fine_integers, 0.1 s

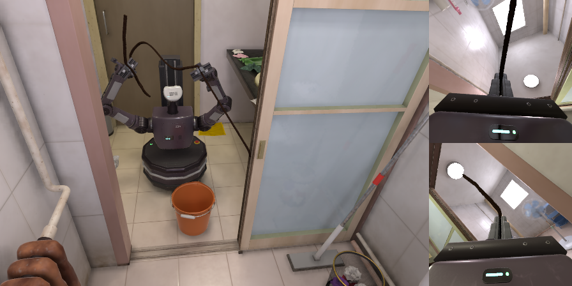R 435 -203 1082, 89 16 43, 42 -64 -64, 4. L 576 141 1112, 89 -18 42, -5 88 48, 4. Camera 1818 22 1556, -82 13 -56, 13 99 4
43453,-20296,108235,-12920,4091,-18991,379,57615,14135,111234,4244,10614,3149,398

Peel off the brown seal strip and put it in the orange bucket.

43428,-20327,108266,-12897,4078,-18978,41,57545,14068,111320,4262,10591,3120,0
